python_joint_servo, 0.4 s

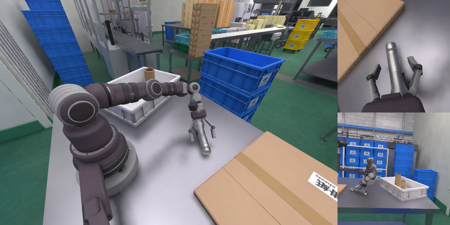R joints -16 97 -33 22 37 83 -77, 321 -85 826, -21 -66 -73, -84 50 -20, 68. Camera 47 -268 1197, 42 65 -64, 84 -54 0
arm.servo_j([-0.279, 1.697, -0.567, 0.388, 0.640, 1.454, -1.350])
arm.gripper.move(0.068)

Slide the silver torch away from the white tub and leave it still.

arm.servo_j([-0.279, 1.697, -0.568, 0.388, 0.639, 1.454, -1.349])
arm.gripper.move(0.018)
